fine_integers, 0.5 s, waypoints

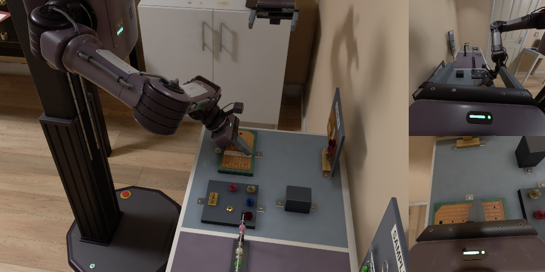R 492 -54 33, 67 3 -74, 5 -100 0, 0. L 514 175 324, -3 -100 -7, -100 3 -5, 110. Camera 572 -943 893, -17 72 -67, 98 22 -2
49161,-5413,3263,-29154,-755,-11189,0,51381,17454,32440,12139,-13086,11894,11000

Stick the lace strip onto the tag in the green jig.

44429,-5688,3008,-29165,-757,-11154,0,51373,17442,32453,12139,-13099,11896,11000
